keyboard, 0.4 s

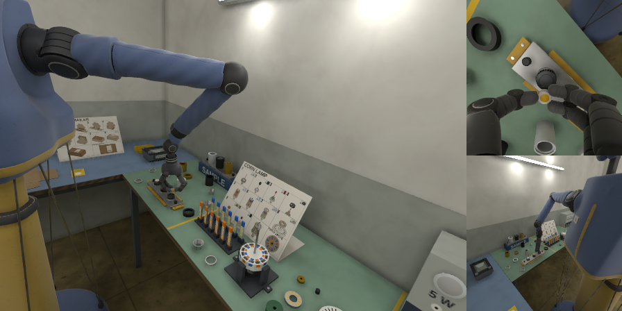R -267 670 1134, 4 100 6, -98 3 19, 14, tips 0 -21 159, 15 15 160, -15 16 160. Base. Camera 730, 4 36 93, 100 -10 0

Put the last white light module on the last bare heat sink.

> a5 f7 s18 x4 thumb 0 -1 1
